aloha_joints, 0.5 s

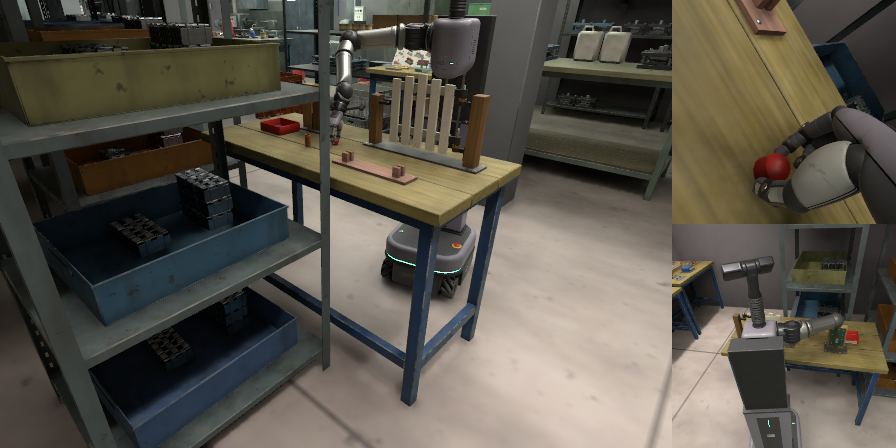R joints 86 71 59 99 44 28 -121, 501 -299 816, 0 0 -100, 100 4 0, 13, tips 13 22 105, 13 58 105, 5 36 62, -8 34 55. Torso joints 810. Base. Camera 1881 516 1273, -77 -45 -46, -51 86 1
[1.502, 1.233, 1.028, 1.731, 0.762, 0.489, -2.113, 0.16, 0.013, 0.022, 0.105, 0.013, 0.058, 0.105, 0.005, 0.036, 0.062, -0.008, 0.034, 0.055, 0.810, 0.000, 0.000, 0.000]

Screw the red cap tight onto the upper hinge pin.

[1.502, 1.233, 1.028, 1.731, 0.762, 0.489, -2.113, 0.00, 0.014, 0.033, 0.102, 0.014, 0.048, 0.103, 0.005, 0.036, 0.059, -0.008, 0.034, 0.053, 0.810, 0.000, 0.000, 0.000]
